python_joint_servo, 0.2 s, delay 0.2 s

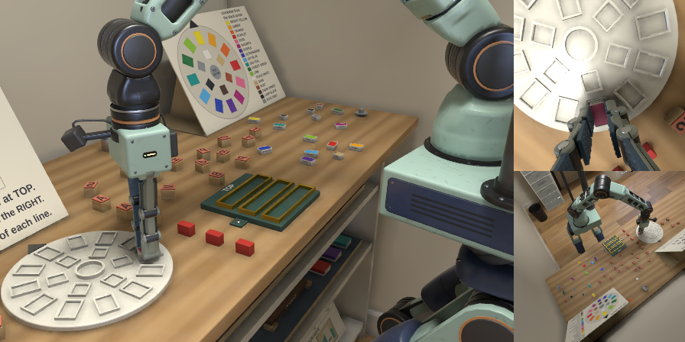R joints -36 42 27 96 -24 48 2, 327 433 35, 0 1 -100, 95 -32 0, 18. Torso joints 302. Base. Camera -229 817 435, 61 -69 -40, -75 -66 0
arm.servo_j([-0.627, 0.726, 0.472, 1.679, -0.417, 0.833, 0.035])
arm.gripper.move(0.018)
torso.move(0.302)
base.move(0.000, 0.000, 0.000)

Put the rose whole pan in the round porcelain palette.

arm.servo_j([-0.625, 0.728, 0.472, 1.679, -0.417, 0.831, 0.034])
arm.gripper.move(0.033)
